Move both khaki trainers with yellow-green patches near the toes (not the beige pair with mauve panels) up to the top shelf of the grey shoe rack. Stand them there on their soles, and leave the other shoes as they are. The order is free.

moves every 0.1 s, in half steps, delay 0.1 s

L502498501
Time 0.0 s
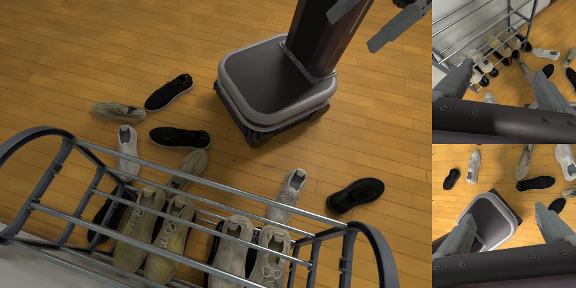C564 R467581393522593471404526510094e489476438 L555574337431560459462518591094e591471366

L502500501
R501506503e500508500 L499508502e500510500
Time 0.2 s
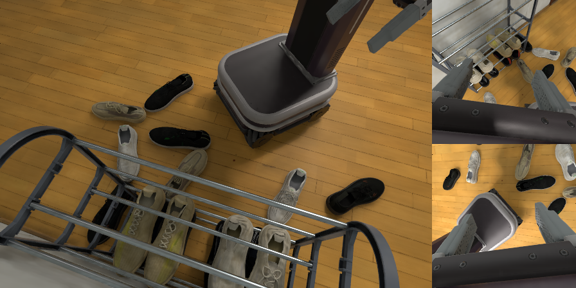C564 R467581393522593471404526510094e489476438 L556574337431560459462518591094e591471366

R501516503e502518501 L499516502e500518500
R499526502e502528501 L500526500e499526502
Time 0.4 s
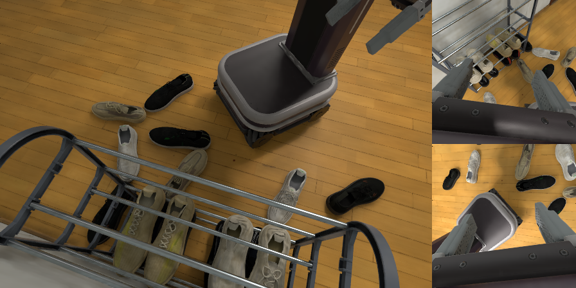C564 R467583393522593471404526510094e489478438 L555576337431560459462518591094e591473366

R500534500e500536500 L502534501e499534502
R502542501e500542500 L500540500e500542500
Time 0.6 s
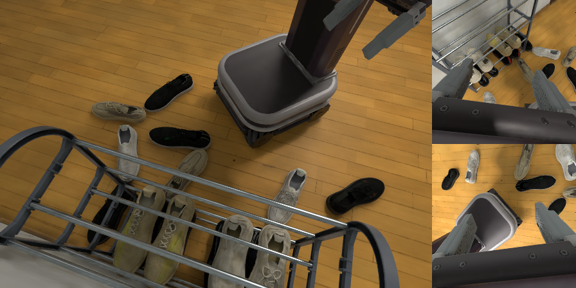C564 R467587393522593471404526510094e489481438 L556579337431560459462518591094e591477366

R502548501e498546499 L499548502e505548496
R499554502e495550497 L499556502e508556491
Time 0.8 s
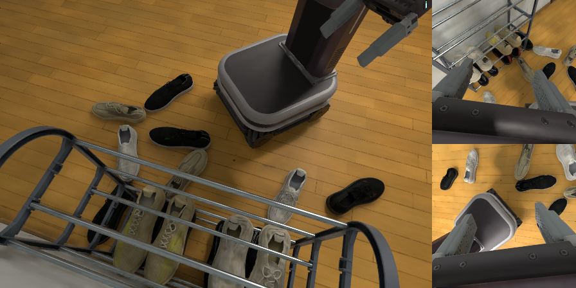C564 R467591393522593471404526510094e489484438 L555583337431560459462518591094e591479366

R499554502e495550497 L502554501e506554495
R500546500e500546500 L502544501e500546500
